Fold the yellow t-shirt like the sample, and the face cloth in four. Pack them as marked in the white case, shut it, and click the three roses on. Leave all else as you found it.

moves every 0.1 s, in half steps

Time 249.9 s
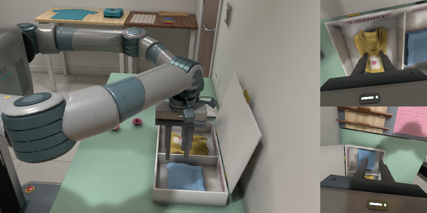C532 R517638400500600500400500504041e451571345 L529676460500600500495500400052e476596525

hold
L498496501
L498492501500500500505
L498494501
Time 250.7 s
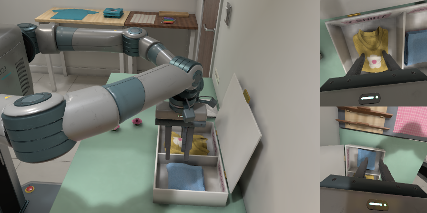C532 R517638400500600500400500504041e451570345 L529676460500600500495500400068e476596526

L498502501500500500506
hold
L497500504500500500505
L497500504
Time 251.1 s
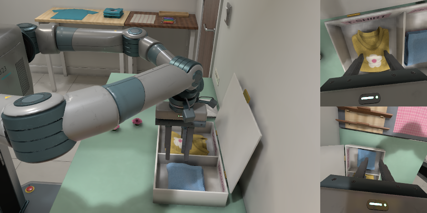C532 R517638400500600500400500504041e451570345 L530676460500600500495500400078e476596525

L497502504500500500505
hold
L498502501500500500505
hold
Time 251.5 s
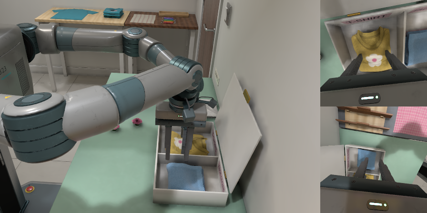C532 R517638400500600500400500504041e451570345 L529676460500600500495500400088e476597526

L498500501500500500506
hold
L498502501
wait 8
L496488502
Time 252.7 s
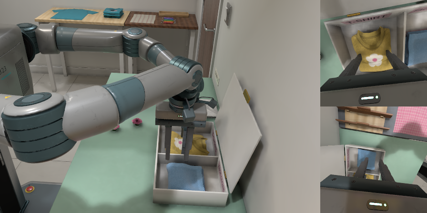C532 R517638400500600500400500504041e451571345 L530677460500600500495500400094e476597525

L496472502
L496452502
L498436501500498500500
L498420501
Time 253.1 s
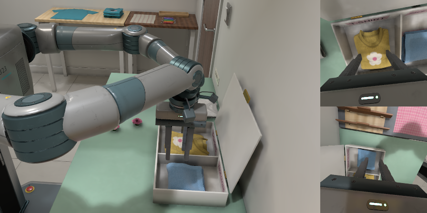C532 R517638400500600500400500504041e451571345 L530670460500600500496500400094e476594526

L499412503
L498410505e497452495
L500416509
L498430510
